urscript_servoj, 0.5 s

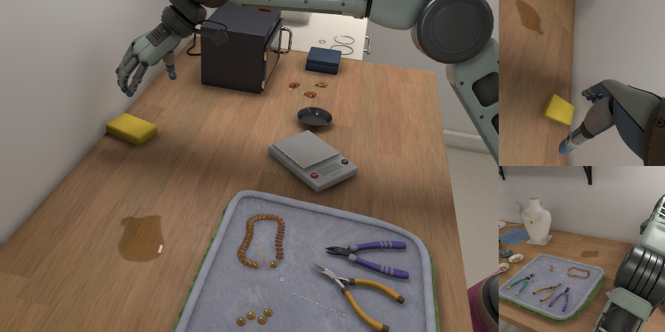R joints -21 39 30 58 7 55 -69, 872 469 116, 30 5 -95, -19 98 -1, 81, tips 13 -10 103, 18 89 104, 3 90 105, -11 90 102, -24 88 86. Camera 97 733 547, 66 -43 -62, -51 -86 5
servoj([-0.3688, 0.6763, 0.5262, 1.0150, 0.1202, 0.9512, -1.2117])
rq_move(0)
set_thumb([0.013, -0.010, 0.103])
set_index([0.018, 0.089, 0.104])
set_middle([0.003, 0.090, 0.105])
set_ring([-0.011, 0.090, 0.102])
set_little([-0.024, 0.088, 0.086])

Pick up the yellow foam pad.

servoj([-0.3620, 0.7579, 0.5976, 0.9651, 0.1265, 1.0210, -1.3776])
rq_move(2)
set_thumb([0.013, -0.007, 0.105])
set_index([0.018, 0.085, 0.105])
set_middle([0.003, 0.086, 0.105])
set_ring([-0.011, 0.086, 0.102])
set_little([-0.024, 0.085, 0.088])
